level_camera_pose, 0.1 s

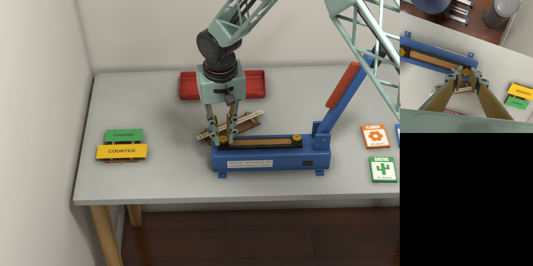R -8 1369 1299, 0 100 -1, -99 0 -16, 25. Base. Camera 1486, -4 72 69, 100 5 0
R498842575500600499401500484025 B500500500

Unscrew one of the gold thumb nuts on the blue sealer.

R498842575500600500413500451022
